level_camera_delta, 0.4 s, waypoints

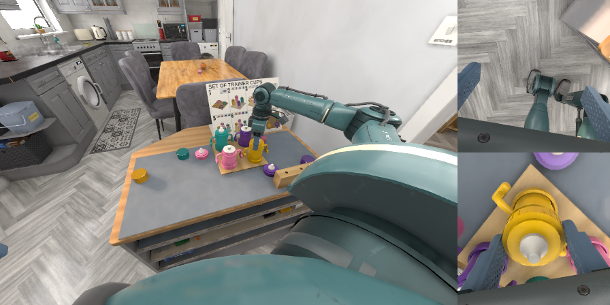R 122 399 522, 0 100 0, -32 0 -95, 61. L -460 314 49, 0 100 -1, 71 1 70, 110. Base. Head -38 41. Camera 513, 0 66 75, 100 0 0

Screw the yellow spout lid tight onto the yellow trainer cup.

R500500500500500500512 L500500501500500500500 B500500500 E501500
